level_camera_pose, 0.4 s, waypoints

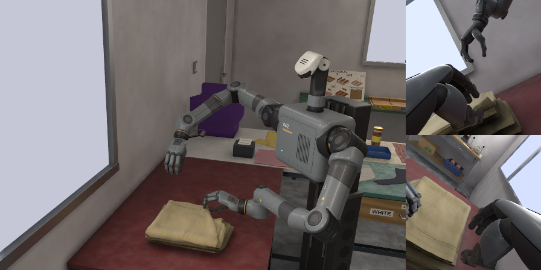R -88 702 1614, -5 99 -14, -31 -15 -94, 40, tips 17 18 124, 26 75 125, 6 75 125, -15 75 121. L 56 826 1533, -70 63 34, 65 76 -8, 23, tips 17 -27 124, 25 -66 125, 6 -67 124, -14 -66 121. Base. Camera 911, 1 32 95, 100 -3 0
R478676653495599486469485406040t500500500i500500500m500500500r500500500 L514707633430563534565576492023t500500500i500500500m500500500r500500500 B500500500

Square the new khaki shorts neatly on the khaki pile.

R478676654495599486469485406041 L518695618457586526574550455022t500499499m500499500
